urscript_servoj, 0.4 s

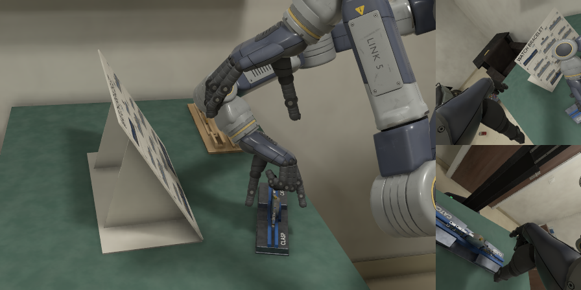R joints -16 72 -78 36 113 -97 -135, 401 142 83, -9 31 -95, -100 0 9, 60, tips 15 -3 126, 15 99 125, 6 44 74, -10 40 66, -22 39 60. L joints 60 71 -35 112 63 -115 23, 437 322 341, 0 0 -100, -100 0 0, 96, tips 15 12 123, 21 -106 124, 4 -106 125, -13 -107 122, -28 -104 102. Torso joints 589. Base. Camera 370 1132 676, 13 -89 -44, -99 -16 3
servoj([-0.2715, 1.2499, -1.3695, 0.6321, 1.9703, -1.6960, -2.3500]) # right
rq_move(97) # right
set_thumb([0.015, -0.003, 0.126]) # right
set_index([0.015, 0.099, 0.125]) # right
set_middle([0.006, 0.044, 0.074]) # right
set_ring([-0.010, 0.040, 0.066]) # right
set_little([-0.022, 0.039, 0.060]) # right
servoj([1.0444, 1.2431, -0.6103, 1.9461, 1.0913, -2.0040, 0.4032]) # left
rq_move(0) # left
set_thumb([0.015, 0.012, 0.123]) # left
set_index([0.021, -0.106, 0.124]) # left
set_middle([0.004, -0.106, 0.125]) # left
set_ring([-0.013, -0.107, 0.122]) # left
set_little([-0.028, -0.104, 0.102]) # left
set_torso([0.589])
set_base([0.000, 0.000, 0.0000])

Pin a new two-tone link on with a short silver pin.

servoj([-0.2535, 1.2453, -1.3689, 0.6540, 1.9685, -1.6888, -2.3351]) # right
rq_move(68) # right
set_thumb([0.015, -0.010, 0.124]) # right
set_index([0.016, 0.103, 0.124]) # right
set_little([-0.021, 0.039, 0.059]) # right
set_base([0.000, 0.000, -0.0002])
